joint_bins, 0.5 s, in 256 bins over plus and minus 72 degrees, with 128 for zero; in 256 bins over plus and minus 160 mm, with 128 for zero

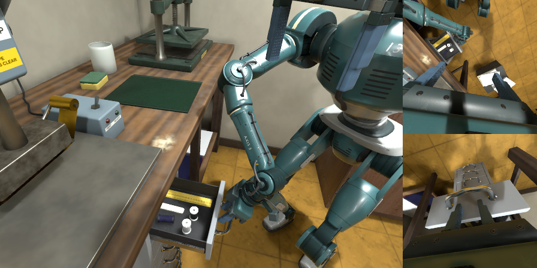R joints 77 -2 -124 76 62 -76 140, 462 -38 62, 32 -36 -88, 73 69 -1, 36. L joints 139 14 -119 68 -42 98 -135, 473 85 572, 0 0 -100, 0 100 0, 110. Torso joints 241. Camera 756 271 672, -43 -68 -59, -86 51 4

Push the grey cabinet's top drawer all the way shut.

122 133 128 112 109 122 120 82 128 128 128 128 128 128 128 255 128
